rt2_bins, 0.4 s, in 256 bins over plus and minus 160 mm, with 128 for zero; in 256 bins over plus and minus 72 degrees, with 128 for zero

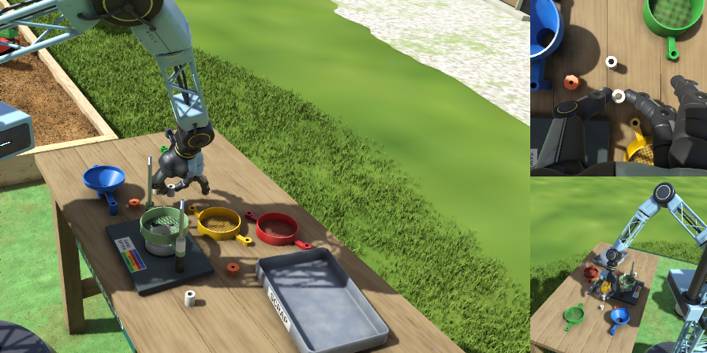R 271 573 817, -40 19 -90, 44 90 -1, 16, tips 0 -21 175, 30 94 176, 0 18 178, -30 95 176. Base. Camera 1096 -392 1652, -41 75 -52, 83 54 12

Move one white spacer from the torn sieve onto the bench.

0 128 129 108 128 128 128 253 128 128 128 128 128 128 128 128 128 128 128 128 128 128 128
